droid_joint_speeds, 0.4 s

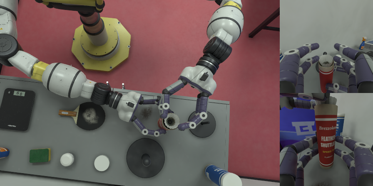R joints 96 -16 -103 62 -48 -7 -122, 752 581 109, 29 95 -7, 96 -29 1, 67, tips 29 -46 234, 29 47 234, -29 46 234, -29 -46 234. L joints -26 82 49 115 -73 27 -104, 751 597 291, 89 -45 -7, -45 -89 -1, 58, tips 29 42 234, 29 -41 234, -29 -43 234, -29 43 234. Torso joints 372. Camera 811 466 1089, -19 -2 -98, -11 99 0

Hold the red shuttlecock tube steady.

[0.00, 0.00, 0.00, 0.00, 0.00, 0.00, 0.00, 0.74, 0.000, 0.000, 0.000, 0.000, 0.000, 0.000, 0.000, 0.000, 0.000, 0.000, 0.000, 0.000, 0.00, 0.00, 0.00, 0.00, 0.00, 0.00, 0.00, 0.68, 0.000, 0.012, 0.004, 0.000, -0.010, 0.004, 0.000, -0.010, 0.004, 0.000, 0.010, 0.002, 0.000]
